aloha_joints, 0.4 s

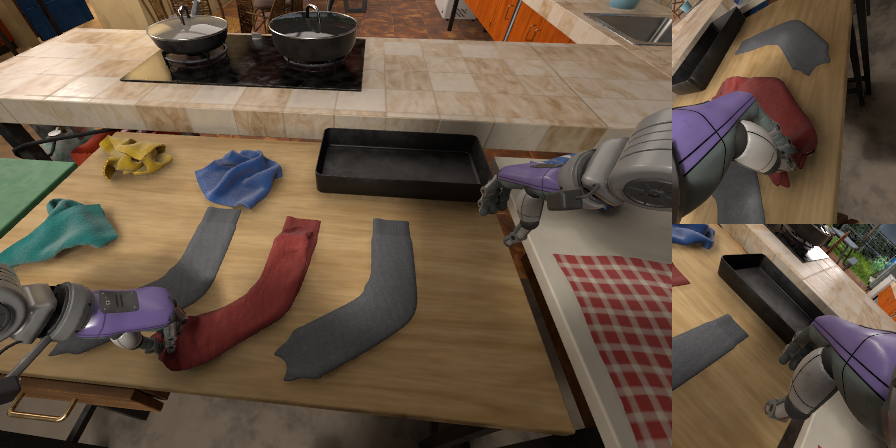R joints 120 76 -102 124 -121 55 -132, 479 -259 952, 0 0 -100, 98 19 0, 50, tips 15 15 124, 21 79 125, 4 80 125, -13 80 122. L joints 27 90 -33 129 81 -35 -22, 328 264 840, -5 8 -100, -53 84 9, 0, tips 15 -38 126, 22 -52 126, 3 -53 126, -12 -47 121. Torso joints 426. Base. Head 0 49. Camera 167 0 1305, 66 0 -75, 0 -100 0
[0.473, 1.572, -0.576, 2.255, 1.414, -0.612, -0.388, 0.00, 0.015, -0.038, 0.126, 0.022, -0.052, 0.126, 0.003, -0.053, 0.126, -0.012, -0.047, 0.121, 2.090, 1.326, -1.782, 2.172, -2.118, 0.954, -2.299, 0.52, 0.015, 0.015, 0.124, 0.021, 0.079, 0.125, 0.004, 0.080, 0.125, -0.013, 0.080, 0.122, 0.426, 0.000, 0.000, 0.000, 0.001, 0.850]

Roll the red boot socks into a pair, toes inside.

[0.475, 1.571, -0.574, 2.255, 1.413, -0.625, -0.383, 0.00, 0.016, -0.058, 0.119, 0.020, -0.039, 0.122, 0.004, -0.048, 0.124, -0.012, -0.047, 0.121, 2.090, 1.326, -1.782, 2.172, -2.118, 0.954, -2.299, 0.52, 0.015, 0.014, 0.124, 0.021, 0.079, 0.125, 0.004, 0.080, 0.125, -0.013, 0.081, 0.122, 0.426, 0.000, 0.000, 0.000, 0.002, 0.849]
